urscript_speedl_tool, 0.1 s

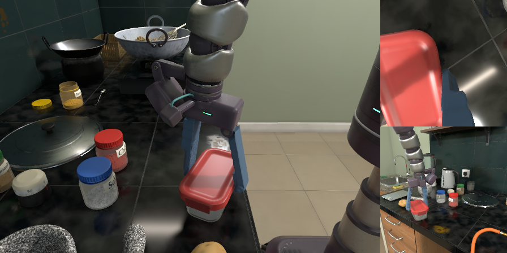R 3 355 424, -11 99 5, -90 -12 42, 99. Camera 1236, 0 51 86, 100 0 0

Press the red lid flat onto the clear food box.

speedl(in_tool([0.000, 0.000, 0.000, 0.00, 0.00, 0.00]), a=5)
rq_move(71)
